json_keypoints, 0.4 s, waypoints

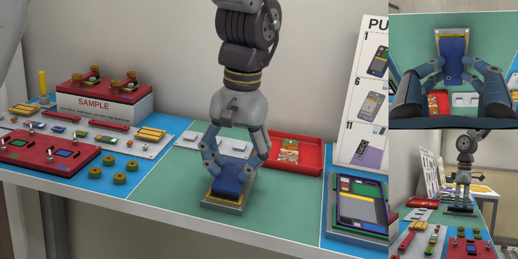R 753 -179 47, 0 0 -100, 0 100 0, 31, tips 18 -23 145, 18 24 146, -18 24 146, -18 -26 146. Camera 141 -288 391, 87 26 -41, 31 -95 6
{"arm": {"points": [752.8, -179.1, 167.0, 753.5, -204.7, 47.0, 753.4, -153.9, 46.9], "thumb": [18.4, -22.9, 145.4], "index": [18.4, 23.9, 145.6], "middle": [-18.4, 23.8, 145.9], "ring": [-18.4, -26.0, 145.8]}}

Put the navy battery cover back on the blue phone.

{"arm": {"points": [753.4, -179.3, 170.4, 753.4, -197.2, 50.4, 753.3, -161.5, 50.4], "thumb": [18.4, 2.1, 133.5], "index": [18.4, -14.2, 125.8], "middle": [-18.4, -14.3, 126.1], "ring": [-18.4, 13.1, 125.9]}}
